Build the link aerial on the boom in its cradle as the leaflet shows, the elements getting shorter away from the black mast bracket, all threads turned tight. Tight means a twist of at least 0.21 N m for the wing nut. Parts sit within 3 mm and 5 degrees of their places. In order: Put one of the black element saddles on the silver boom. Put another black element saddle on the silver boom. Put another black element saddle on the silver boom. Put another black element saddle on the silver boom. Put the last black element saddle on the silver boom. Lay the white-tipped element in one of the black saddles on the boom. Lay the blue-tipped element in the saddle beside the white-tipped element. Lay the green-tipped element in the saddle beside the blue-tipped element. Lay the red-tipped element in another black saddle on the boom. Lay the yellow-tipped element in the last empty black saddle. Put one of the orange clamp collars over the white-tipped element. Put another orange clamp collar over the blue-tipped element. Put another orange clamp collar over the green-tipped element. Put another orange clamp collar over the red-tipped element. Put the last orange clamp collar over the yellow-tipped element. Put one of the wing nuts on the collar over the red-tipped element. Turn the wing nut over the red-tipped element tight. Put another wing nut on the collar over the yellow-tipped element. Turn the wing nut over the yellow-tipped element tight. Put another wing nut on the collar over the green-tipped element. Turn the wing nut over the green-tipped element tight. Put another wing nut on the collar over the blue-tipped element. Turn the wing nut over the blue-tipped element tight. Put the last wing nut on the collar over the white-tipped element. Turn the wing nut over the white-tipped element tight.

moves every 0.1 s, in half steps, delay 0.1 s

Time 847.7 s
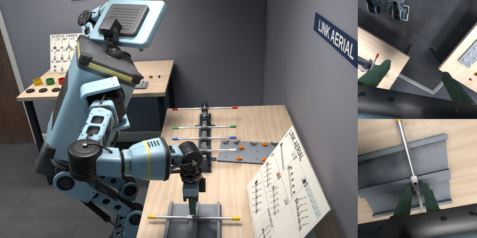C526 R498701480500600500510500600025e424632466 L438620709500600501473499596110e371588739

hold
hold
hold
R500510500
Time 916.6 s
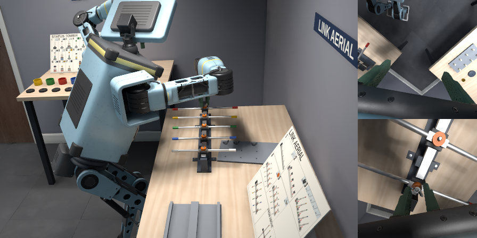C526 R519687661500600500414500449024e534626586 L436620720500600501456499590110e365587738

R506480494
R515446485500504500500
R535444464500510500500
R563482439499516502500e516486433
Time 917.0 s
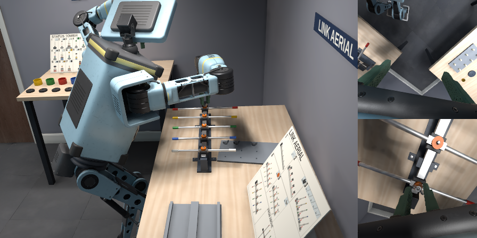C526 R521680659501600500413501451024e535622581 L436620720500600501456499590110e365587738

R583512418499518502500e517502414
R589526412500520500500e513510409
R588530413500520500500
R587528415500518500500
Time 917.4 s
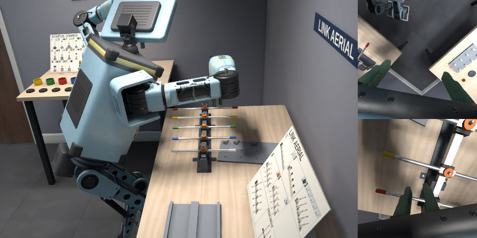C526 R539682641500600500407500464024e538624562 L436620720500600501456500590110e364587738

R587528415498518499500
R588528413498520499500
R588528413500520500500e494508440
R588528413500520500500e491506445
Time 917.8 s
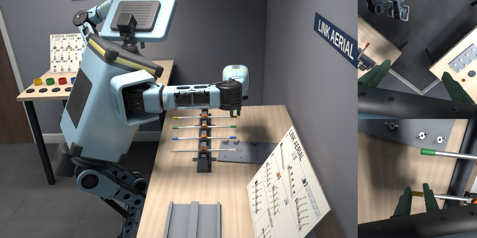C526 R558689622500600500402500478024e537627547 L436620720500600501456500590110e365587738

R587526415501520498500e490510451
R587526415501518498500e492512464
R587528415498518499500e495514477
R590526414498520499500e493512483
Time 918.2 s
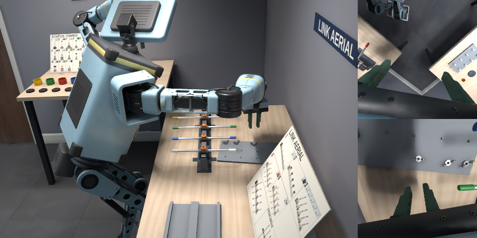C526 R577695603500600500400500492024e535630539 L436620720500600501456499590110e365587738

R588528413499520497500e498514492
R588526413499518497500e499514502
R580526420501518498500e502516513
R570522433501516498500
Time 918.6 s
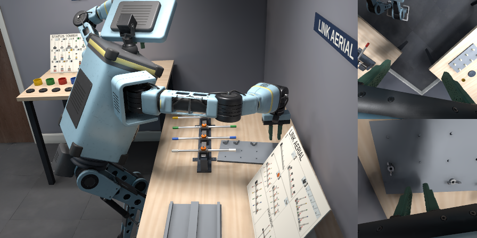C526 R596701584500600500400500507024e535633540 L436620720500600501456499590110e365587738

R550514454498510499500
R521506482498504499500
R505500498
hold
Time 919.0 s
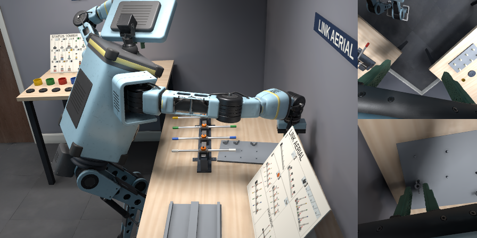C526 R604703576500600500401500514024e536635543 L436620720500600501456499590110e365587738

hold
R500516504
R500530504500502500500
R498530504
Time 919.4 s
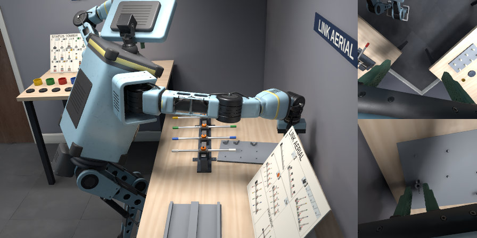C526 R604706577500600500401500514024e536637544 L436620720500600501456499590110e365587738

R499520502
R500510500
hold
hold
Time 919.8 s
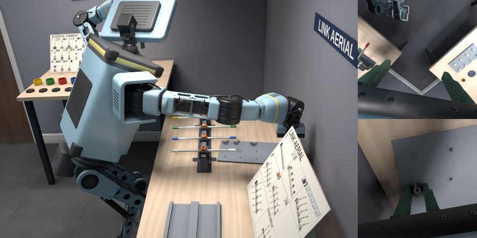C526 R604709577500600500401500514024e536638545 L436620720500600501456499590110e365587738

R500500500500500500475
hold
hold
hold
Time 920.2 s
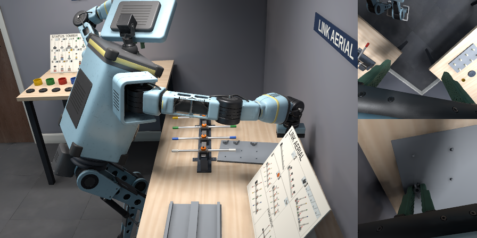C526 R604709577500600500401500514014e536638545 L436620720500600501456499590110e365587738

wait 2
R476474510500508500500
R450448521500516500500
R426442528500522500500e487462436
R407454534501526503500e481468438
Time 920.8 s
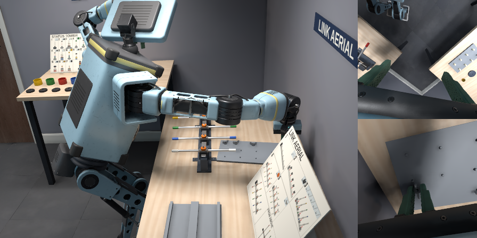C526 R597702580501600500403501522014e534633535 L436620720500600501456499590110e365587738

R397460540501530503500e481474447
R393460542501532503500
R392456544501532503500
R390458543501530503500
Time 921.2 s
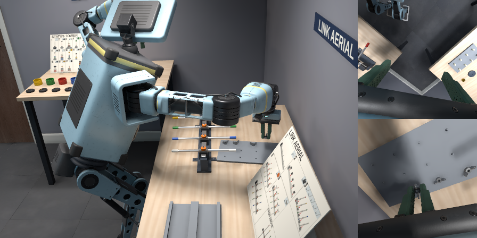C526 R575693588501600500410501543014e530628525 L436620720500600501456499590110e365587738

R393462551501530503500
R395470559501532503500e505484512
R402480572499532502500e516484538
R408488582499532502500e523490558
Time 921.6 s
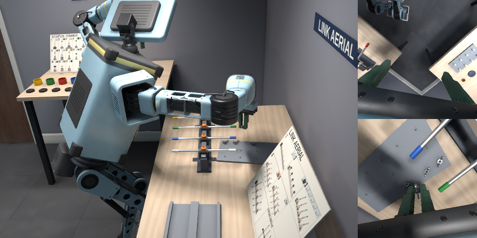C526 R552685600501600500423501563014e531625528 L436620720500600501456499590110e364587738

R412496587499530502500e525496571
R416498589502530501500e523498583
R416498591502530501500e520498588
R417502589500530500500e517502595
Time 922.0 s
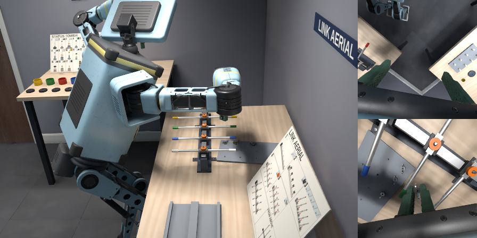C526 R534684619501600500439501579014e536624545 L436620720500600501456499590110e365587738

R427502581500528500500e510502590
R438500569502524501500e504496577
R464498542502516501500e500496546
R487500516
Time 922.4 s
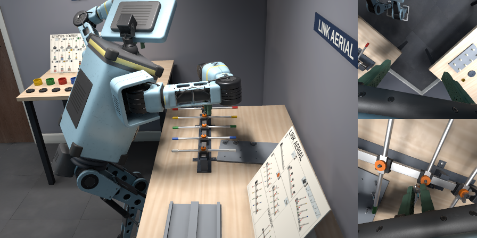C526 R519684636500600500455500589014e538624562 L436620720500600501456499590110e365587738

hold
hold
hold
hold
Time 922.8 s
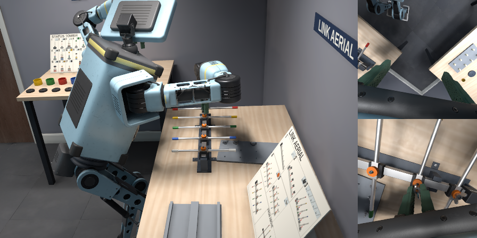C526 R518684636500600500457500590014e538624562 L436620720500600501456499590110e365587738

R496502498
R492504498
R494504499
R498506499
R500506500
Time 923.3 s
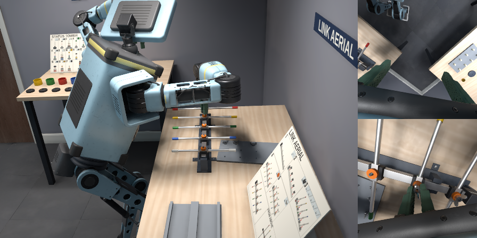C526 R517685636500600500457500590014e538625562 L436620720500600501456499590110e365587738

R500508500500502500500
R500508500500512500500
R500506500500526500500
R500504500500552500500
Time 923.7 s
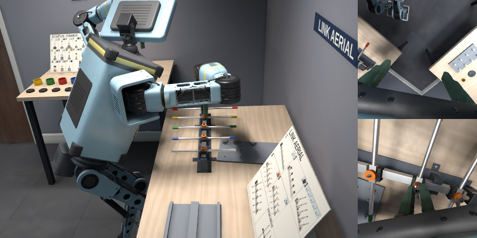C526 R517687636500600500462500593014e538625562 L436620720500600501456499590110e365587738

R500504500500574500500
R500504500500586500500e501498498
R500504500500582500500
R500504500500552500500
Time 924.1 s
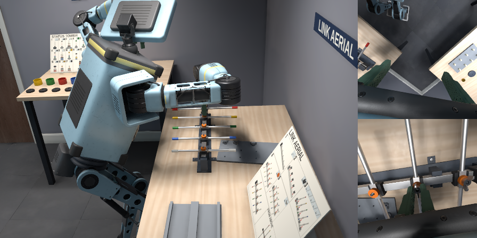C526 R517687636500600500516500599014e538625562 L436620720500600501456499590110e365587738

hold
R502504501500504500500
hold
R502504501500500500510
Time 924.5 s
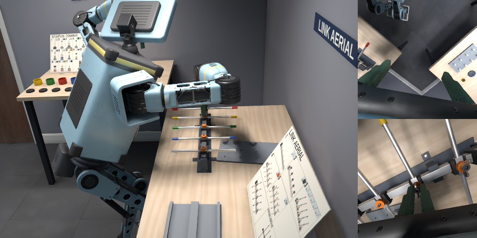C526 R517687636500600500531500595014e538626562 L436620720500600501456499590110e365587738

R502504501500500500509
hold
R500500500
R500496500
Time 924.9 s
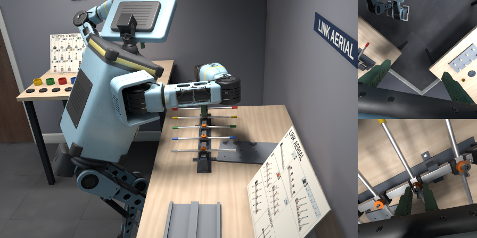C526 R517687636500600500531500595023e538626562 L436620720500600501456499590110e365587738

R500482500
R500470500
R500468500
R500472504500500500477
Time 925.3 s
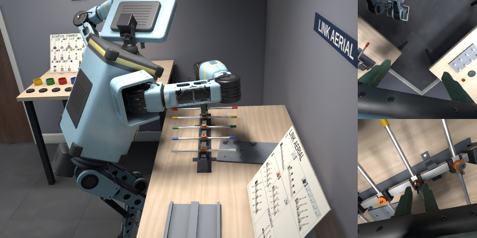C526 R517682636500600500531500595023e538623562 L436620720500600501456499590110e365587738

R505486521
R510502535
R508520527
R505528507500496500500
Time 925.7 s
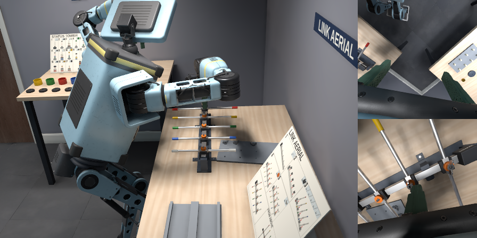C526 R519682641500600500531500595000e538624567 L436620720500600501456499590110e365587738

R518520484500474500500e502502480
R529506468500450500500
R517500457502438501500
R495502450500436500500
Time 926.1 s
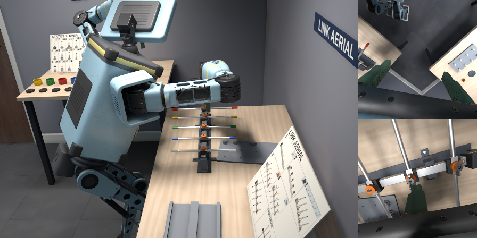C526 R522684636500600500500500600000e538625560 L436620720500600501456500590110e365587738

R470500459498436499500
R450500480500436500500
R446502507499436502500e500496525
R455500533499436502500e500494550
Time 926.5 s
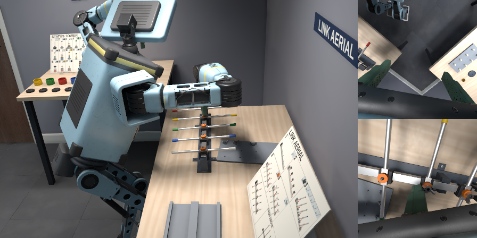C526 R514685631501600500453500588000e538625558 L436620719500600501456499590110e365587738

R478500549499436502500e499498556
R504500556500436500500e497500551
R531498544500436500500
R550500525502436501500
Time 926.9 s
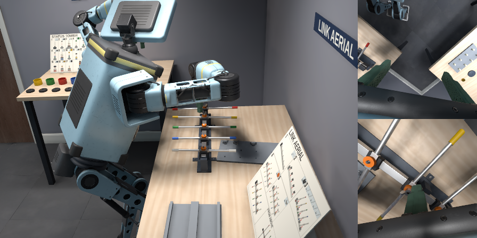C526 R514684641500600499417500556000e537624568 L436620720500600501456499590110e365587738

R555502496502436501500
R548500469501436498500
R527500451501436498500e503496445
R498500444500436500500e501494444
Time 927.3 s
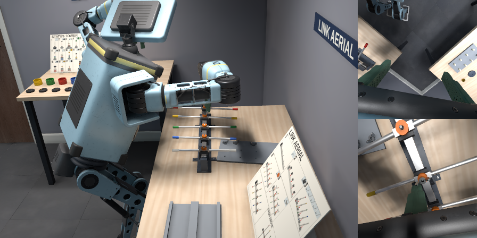C526 R523685636500600500401500511000e538625561 L436620720500600501456500590110e365587738

R470500454498436499500e500496462
R451500473500436500500e499498490
R444502502499436502500e500500521
R452502526499436502500
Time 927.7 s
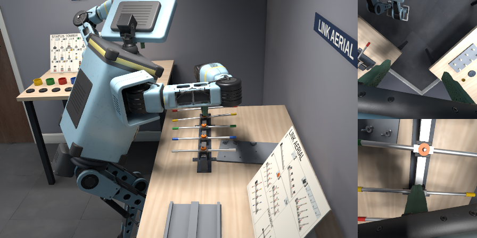C526 R515685631500600500407500463000e538625558 L436620720500600501456499590110e365587738

R474500547500436500500
R498500558500436500500
R526500548500436500500
R546500529502436501500e498498512
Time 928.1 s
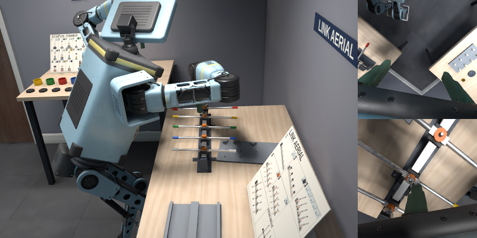C526 R514685641500600499435500424000e538626568 L436620720500600501456499590110e365587738

R553500499502436501500e501496482
R551500473500436500500e503498461
R532502454501436498500e503500449
R504500446500436500500
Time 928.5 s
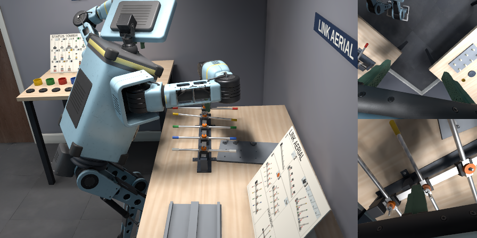C526 R523685637500600500478500402000e538625562 L436620720500600501456500590110e365587738

R474500452500436500500
R454500468500436500500
R446500496500436500500
R449502522497436501500e501496539
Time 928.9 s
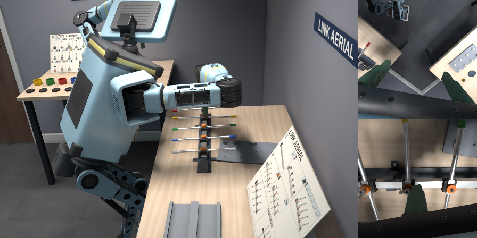C526 R515685630501600500527500404000e538626557 L436620720500600501456499590110e365587738

R468502546499436502500e499494561
R492500557499436502500
R521500550500436500500
R544498533503436499500
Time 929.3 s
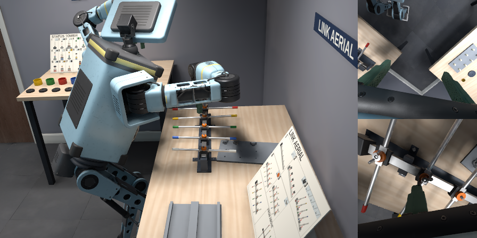C526 R513685640500600499569499427000e537625568 L436620720500600501456499590110e365587738

R551500503502438501500
R545500479500442500500e503496465
R528500479500462500500
hold
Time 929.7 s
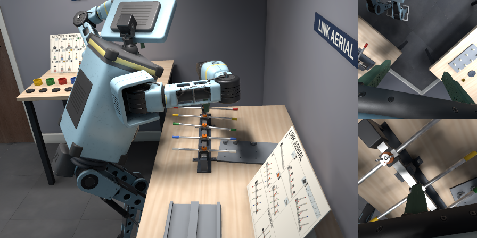C526 R522685639500600499591500460000e538625564 L436620720500600501456499590110e365587738

R501502498
hold
hold
hold
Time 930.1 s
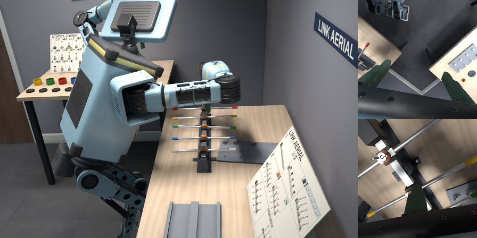C526 R522685639500600499592500460000e538625564 L436620720500600501456499590110e365587738

R502500479
R501500457
R483500452
R462500461500500500500
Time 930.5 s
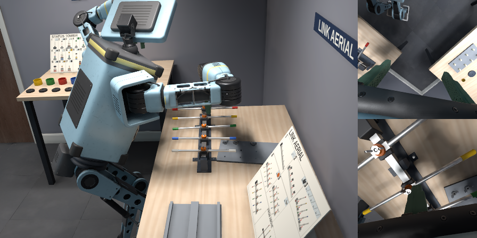C526 R521685632500600500592500460000e538626557 L436620720500600501456499590110e365587738

R450500491
R448502520
R464502542e499494556
R488500552
